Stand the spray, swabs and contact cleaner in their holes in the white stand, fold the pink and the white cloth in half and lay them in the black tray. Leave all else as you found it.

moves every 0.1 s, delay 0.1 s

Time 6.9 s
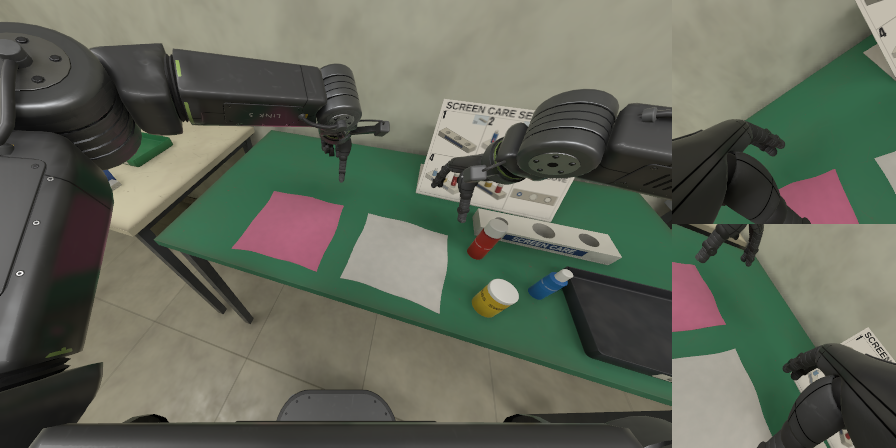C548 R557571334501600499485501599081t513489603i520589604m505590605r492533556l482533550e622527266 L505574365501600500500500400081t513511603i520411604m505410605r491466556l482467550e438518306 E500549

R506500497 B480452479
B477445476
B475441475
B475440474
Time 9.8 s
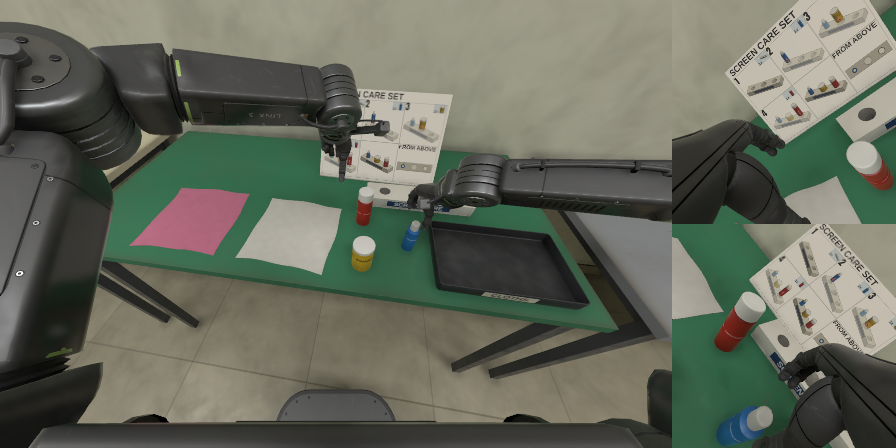C548 R552597347500600500485500599060t513503604i520575605m505576605r492533556l482533550e614532281 L504573366500600500500500400081t513511603i520411604m505410605r491466556l482467550e437518306 E500549

R501522498t500506500i500495500m500495500
R501528498t500505500i500495500m500495500
R500532498t500505500i500495500m500495500e499522507
R500532499t500505500i500495500m500495500
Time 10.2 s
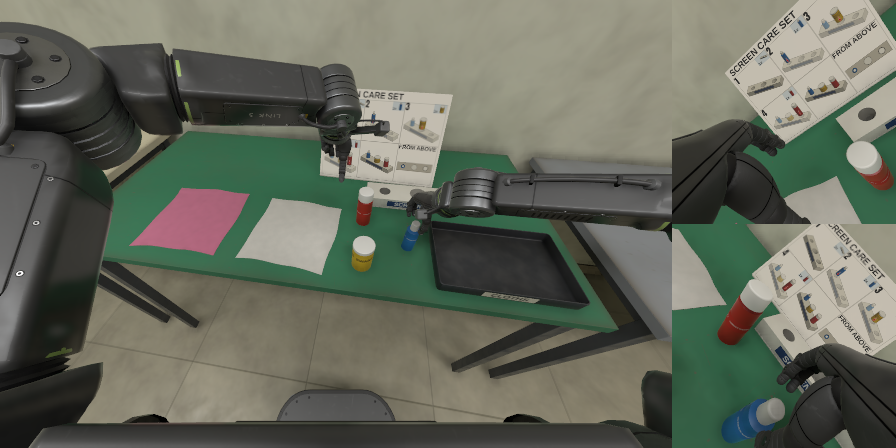C548 R552605347500600500485500599047t513510604i520569605m505569605r492533556l482533550e614535282 L504573366500600500500500400081t513511603i520411604m505410605r491466556l482467550e437518306 E500549

R499527499t500504500i500495500m500495500
R499520499t500504500i500495500m500495500
R499512499t500504500i500495500m500495500
Rt500504500i500495500m500495500
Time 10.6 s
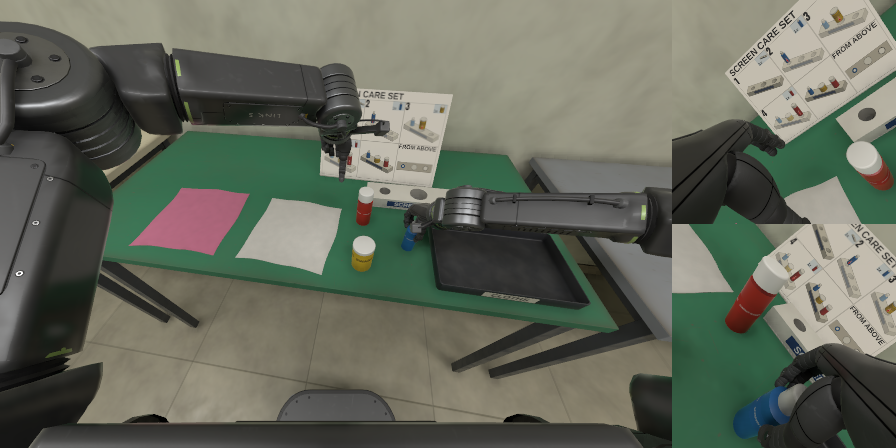C548 R552614347500600500485500599036t513515604i520563605m505563605r492533556l482533550e614541284 L504573366500600500500500400081t513511603i520411604m505410605r491466556l482467550e437518306 E500549

Rt500504500i500495500m500495500
R499499499t500501500i500495500m500495500
Rt500503500i500499500m500499500
Rt500510498i499496499m500497498r500501498l500500499
Rt501518496i499494498m500494497r500500497l501500498
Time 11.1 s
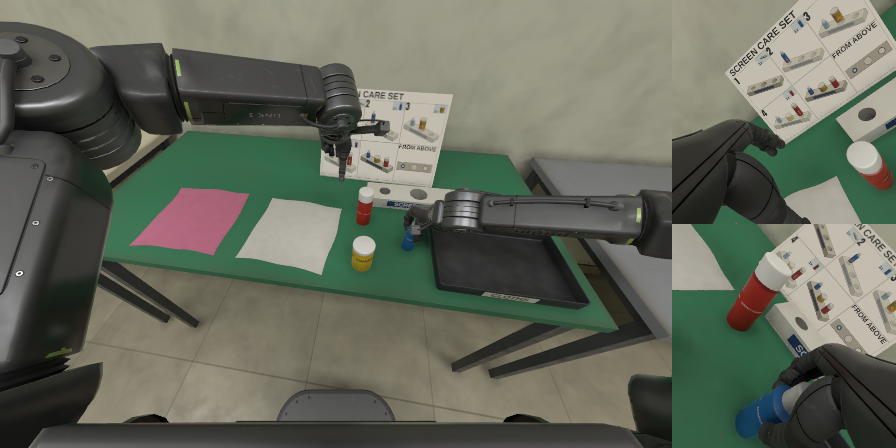C548 R552615347500600500485500599029t513517605i520559606m505559605r492534555l482533550e614542284 L504573366500600500500500400081t513511603i520411604m505410605r491466556l482467550e437518306 E500549

Rt501519495i499492498m500492497
R499494499t502518495i499491497m500491497r500500498l501500498 L495500499t500495501i500508501m500506500
R499486499r500500498l501500498 L488503500500501500500t500489501m500511500
R498476504r500500498 L477506502t500492501i500507501m500511500
R496467511500501500500i499491498r500500498l500500498 L466510504500502500500t500495500i500505500m500505500
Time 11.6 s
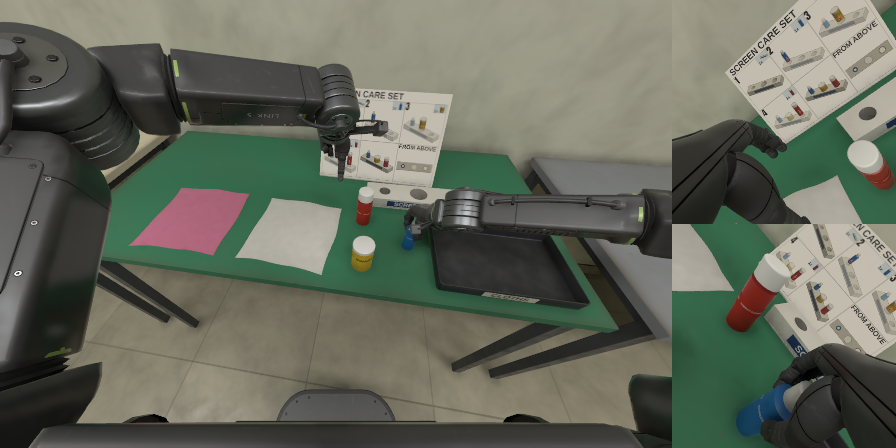C548 R552613347500600500485500599027t513519604i520558605m505559605r492534552l483533547e614541284 L503574366500600500500500400076t513505604i520418605m505416605r491466556l482467550e436518306 E500549

R493466523500502500500 L456513506500503500500t500496500i500503500
R490471536500503500500m500491497r500500498l500500498e480485520 L448515508500504500500t500485501i500508501m500506500r500500498l501500498
R488479548500504500500e471488529 L443517508500504500500t500496500i500501500m500502500r500500499l501500500
R486483556500505500500e464491534 L441518509501504500500t500502500m500499500
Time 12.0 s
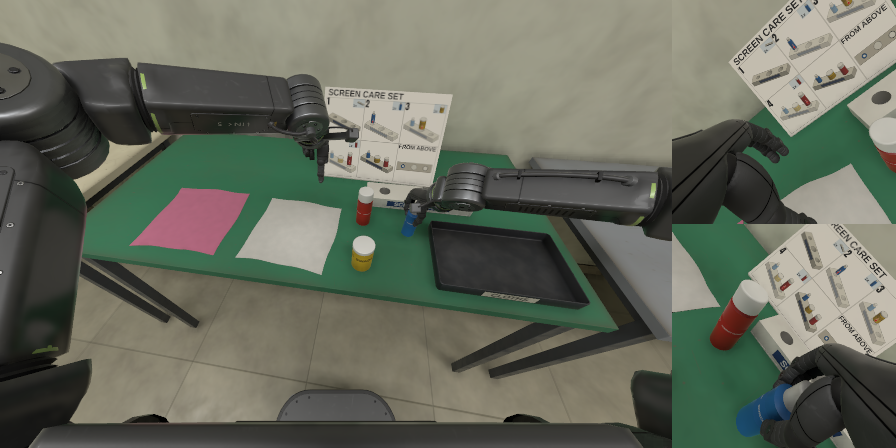C548 R551603354500600500487500599027t513519604i520558605m505559605r492534550l482533545e612537286 L491578368500600500497500400061t513497605i520423606m505423605r491466555l482467550e425521305 E500549

R486485560501505499500r500501498l500501499e460495535 L441518508501504500500i500497499m500498500r500500501
R485485561501506499500e456496534 L441518508500504500500
R486486560501505500500e454501533 L441518508500504500500
R486486558501505500500 L441518508500503500500
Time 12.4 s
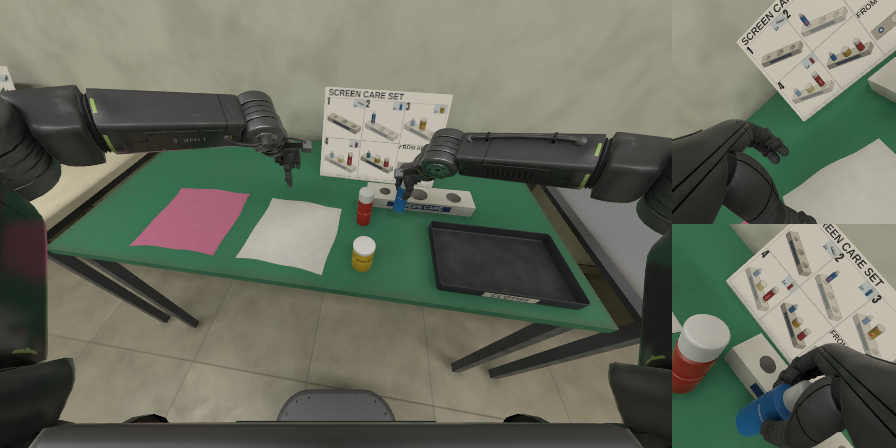C548 R547599373500600499493501600027t513519604i520558605m505559605r492534548l482534544e600534297 L471584371500600500492500400063t513498605i520423605m505423605r491466555l482467550e411526300 E500549

R488493552501505500500 L444517508500503500500
R490502544r499501499l500501499 L450515507500503500500
R493512532501503500500 L458512506
R497518518 L469509503501502500500
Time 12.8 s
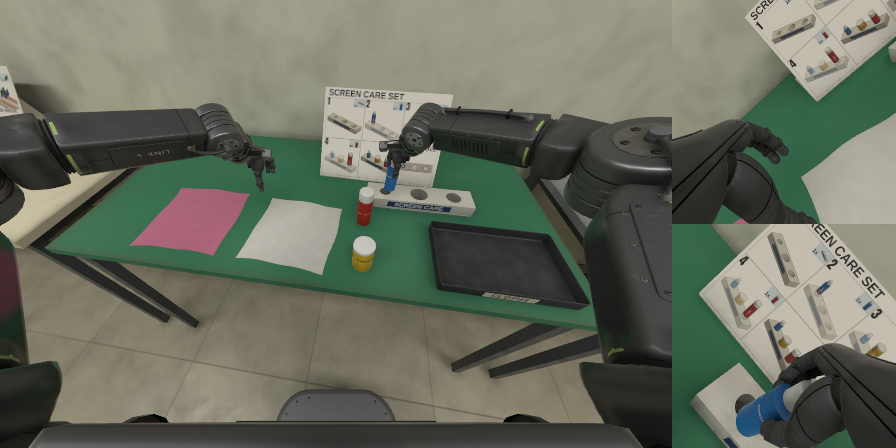C548 R543596391500600499498501600027t513519604i520558605m505559605r492535547l482534543e585536306 L453590374500600500488500401063t513498605i520423605m505423605r491466556l482467550e401531294 E500549

R499517508 L480505502
R501511501 L490502500
hold
R501501498501501500500
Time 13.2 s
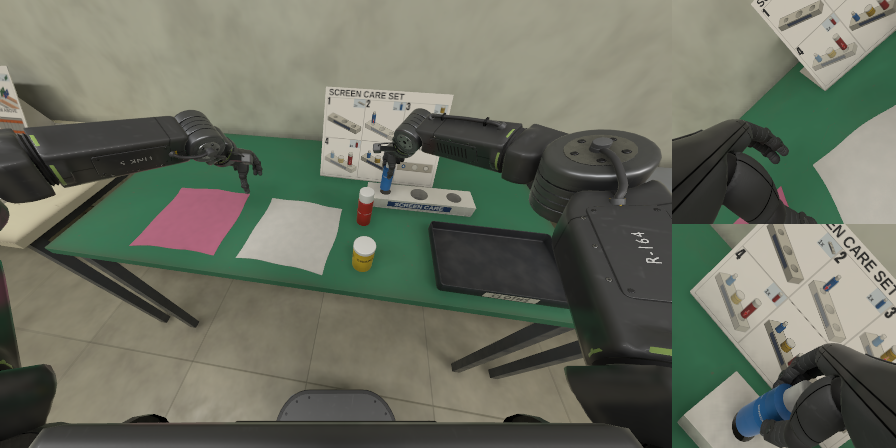C548 R542601396500600499499501600027t513519604i520558605m505559605r491535547l482535543e580541309 L444593375501600501486501401063t513498605i520423605m505423605r491466556l482467550e397534291 E500549

R501499499
hold
hold
hold
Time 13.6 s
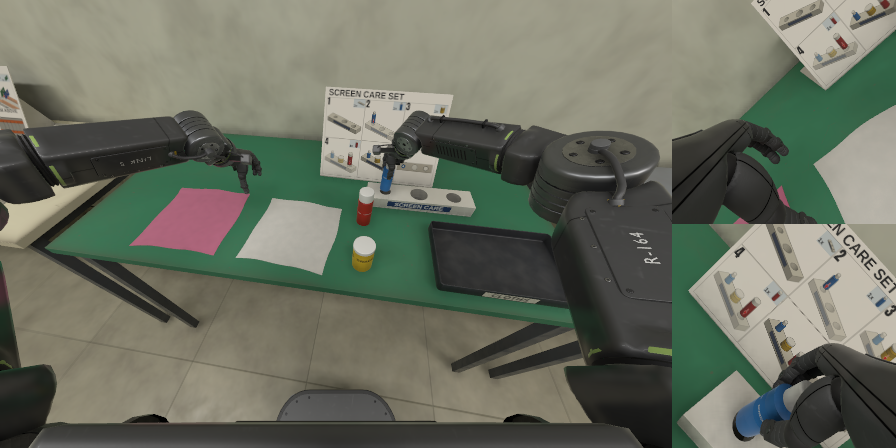C548 R542601397500600500500500600027t513519604i520558605m505559605r491535547l482535543e580541309 L444593375500600501486501401063t513498605i520423605m505423605r491466556l482467550e397534291 E500549

R501499498 L501499498
R502499498 L501498497
hold
hold
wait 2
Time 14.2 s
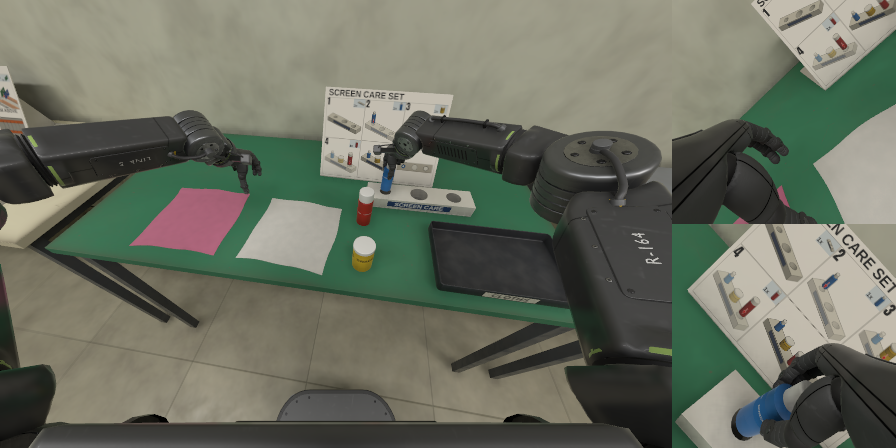C548 R542601396500600500500500600027t513519604i520558605m505559605r491535547l482535543e580541309 L444592375500600501486501401063t513498605i520423605m505423605r491466556l482467550e397534291 E500549

R501500498
R501502498
R502505499
R501506499
R501506499
R500506498
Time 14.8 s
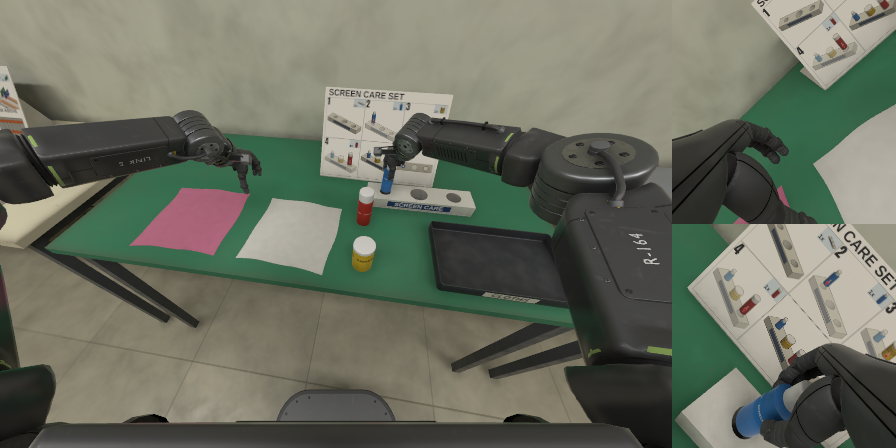C548 R543603397500600500500500600027t513519604i520558605m505559605r491535547l482535543e580542309 L444592375500600501486501401063t513498605i520423605m505423605r491466556l482467550e397534291 E500549

R501507498
R500507498
R501507499
R500506499
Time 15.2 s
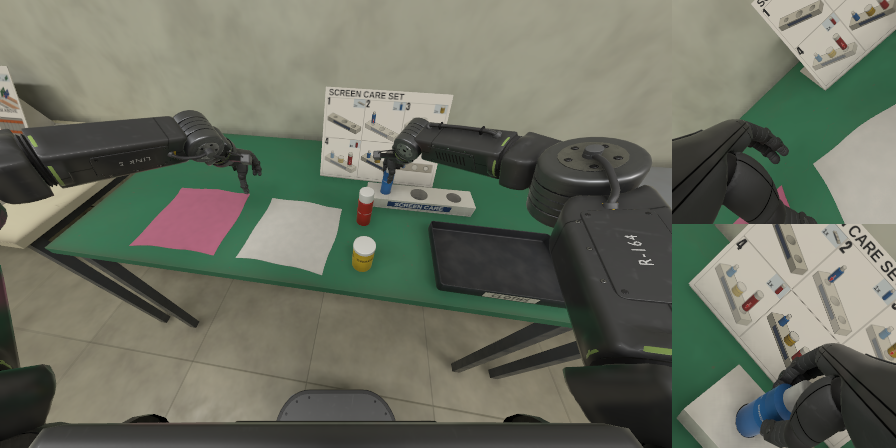C548 R543606396500600500500500600027t513519604i520558605m505559605r491535547l482535543e580543309 L444592375500600501486501401063t513498605i520423605m505423605r491466556l482467550e397534291 E500549

R501506499e495502502
R500506498
R501506498
R500506498
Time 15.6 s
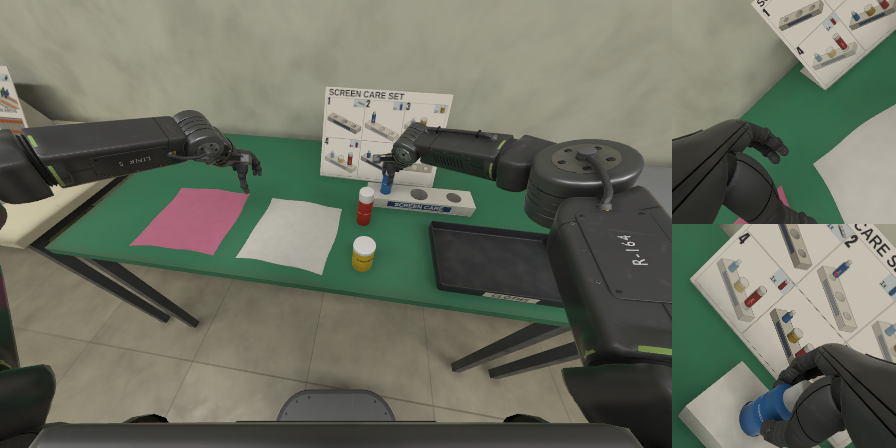C548 R543608396500600500500500600027t513519604i520558605m505559605r491535547l482535543e579544309 L444592375500600501486501401063t513498605i520423605m505423605r491466556l482467550e397534291 E500549

R501506499
R500506499
R500506499
R500507498
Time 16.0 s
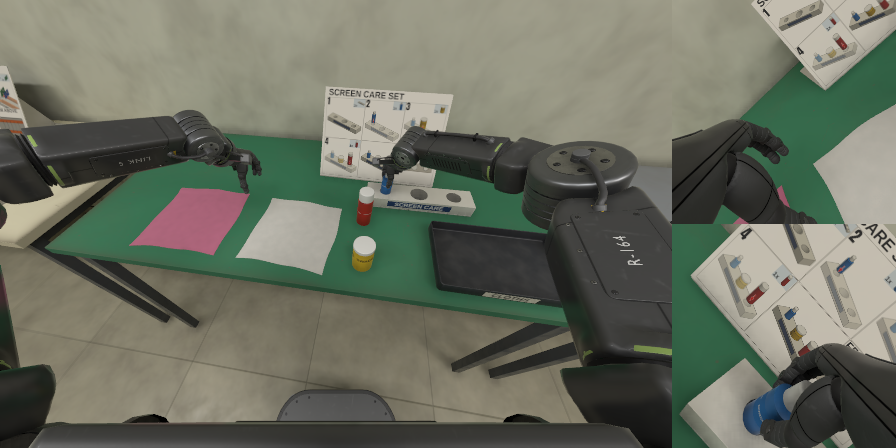C548 R543610397500600500500500600027t513519604i520558605m505559605r491535547l482535543e579545309 L444592375500600501486501401063t513498605i520423605m505423605r491466556l482467550e397534291 E500549

R500507498
R500506498
R500505498
R501505498
